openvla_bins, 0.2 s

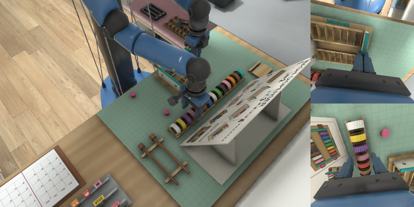R 135 25 895, 5 55 83, -67 -60 43, 54. L 174 -203 1040, 8 58 81, 74 -58 34, 7. Base. Camera 832, -5 -55 -83

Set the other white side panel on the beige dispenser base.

128 128 128 128 128 128 146 129 130 130 133 125 130 0 128 128 128
